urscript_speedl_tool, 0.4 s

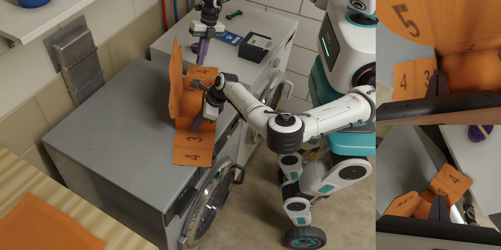R 37 849 1084, -18 96 -21, 92 24 31, 0. L 6 935 803, -42 91 6, 10 -2 99, 2. Base. Camera 962, -1 75 66, 100 1 0

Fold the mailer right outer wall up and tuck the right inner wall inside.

speedl(in_tool([0.180, 0.097, -0.008, 0.27, -0.29, -1.07]), a=5) # right
rq_move(255) # right
speedl(in_tool([0.002, -0.006, 0.000, -0.11, 0.00, -0.05]), a=5) # left
rq_move(254) # left
set_base([0.000, 0.000, 0.000])
